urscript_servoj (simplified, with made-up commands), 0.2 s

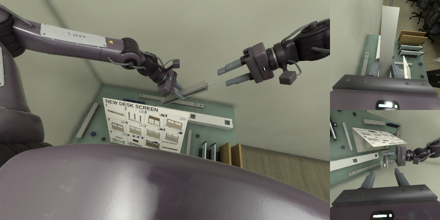R joints 128 64 -124 112 -43 42 -25, 466 -137 437, 0 71 -71, 0 71 71, 55. L joints 105 41 -125 109 -21 20 -106, 465 0 299, 0 -71 -71, -100 0 0, 30. Torso joints 938. Base. Camera 121 12 770, 47 9 -88, 19 -98 0
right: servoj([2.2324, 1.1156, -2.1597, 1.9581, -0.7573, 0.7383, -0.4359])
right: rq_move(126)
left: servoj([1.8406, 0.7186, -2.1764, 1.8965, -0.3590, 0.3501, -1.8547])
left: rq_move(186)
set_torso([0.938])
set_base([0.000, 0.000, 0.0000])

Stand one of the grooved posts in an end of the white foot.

right: servoj([2.2158, 1.1078, -2.1569, 1.9617, -0.7420, 0.7234, -0.4292])
left: servoj([1.8415, 0.7196, -2.1762, 1.8968, -0.3589, 0.3512, -1.8547])
left: rq_move(255)
